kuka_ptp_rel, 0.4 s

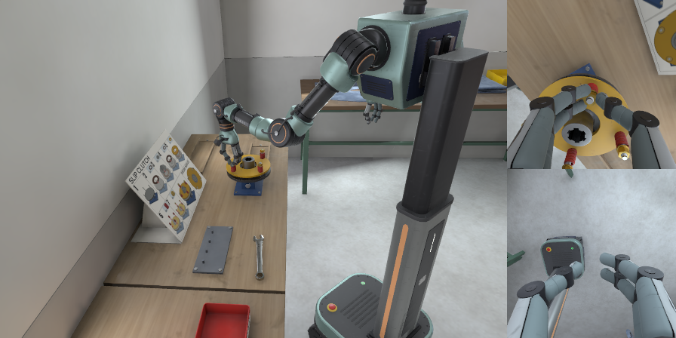R joints -8 28 121 29 -109 105, 362 -322 1040, 0 0 -100, 0 -100 0, 22, tips 0 -20 145, 12 19 146, -12 19 147. L joints 26 19 71 17 -102 -170, 529 378 998, -7 -1 -100, 96 27 -7, 8, tips 0 14 145, 12 -9 146, -12 -14 146. Torso joints 931. Base. Camera -561 1053 1699, 70 -51 -50, -60 -80 -4

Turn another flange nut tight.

R: GRIP(21.9)
L: PTP_REL {A1 -0.02, A2 0.43, A3 -0.17, A4 1.03, A5 0.08, A6 9.80}
L: GRIP(18.9)
L: SET_thumb({thumb_x 0.0, thumb_y 9.2, thumb_z 1.3})
L: SET_index({index_x 0.0, index_y -9.9, index_z 0.9})
L: SET_middle({middle_x 0.0, middle_y -8.1, middle_z 0.9})
